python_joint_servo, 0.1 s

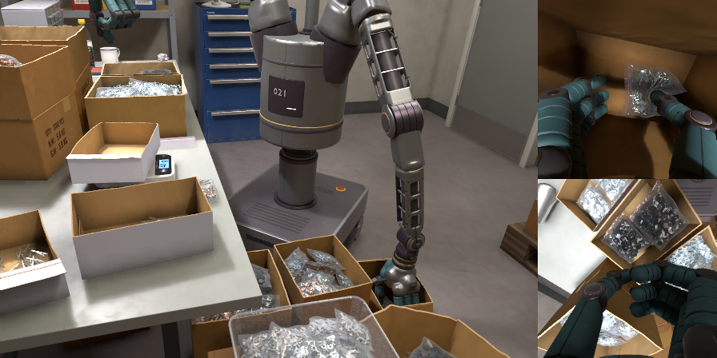R joints 34 9 4 112 -23 51 -106, 484 -532 1006, 0 0 -100, 0 100 0, 0, tips 0 0 232, 37 18 173, 0 18 173, -37 18 173. L joints 59 118 -32 43 -85 -16 98, 227 538 42, 7 -3 -100, -63 -77 -2, 90, tips 0 65 231, 37 -55 234, 0 -54 234, -37 -60 234. Torso joints 43. Camera 1512 672 1239, -78 -42 -46, -49 87 3
right.servo_j([0.586, 0.161, 0.077, 1.953, -0.410, 0.894, -1.844])
right.gripper.move(0.000)
right.move_thumb(0.000, 0.000, 0.232)
right.move_index(0.037, 0.018, 0.173)
right.move_middle(0.000, 0.018, 0.173)
right.move_ring(-0.037, 0.018, 0.173)
left.servo_j([1.030, 2.061, -0.553, 0.755, -1.480, -0.288, 1.706])
left.gripper.move(0.090)
left.move_thumb(0.000, 0.065, 0.231)
left.move_index(0.037, -0.055, 0.234)
left.move_middle(0.000, -0.054, 0.234)
left.move_ring(-0.037, -0.060, 0.234)
torso.move(0.043)

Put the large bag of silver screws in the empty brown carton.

left.servo_j([1.033, 2.064, -0.550, 0.755, -1.473, -0.286, 1.694])
left.gripper.move(0.099)
left.move_thumb(0.000, 0.073, 0.231)
left.move_index(0.037, -0.053, 0.234)
left.move_middle(0.000, -0.053, 0.235)
left.move_ring(-0.037, -0.053, 0.235)
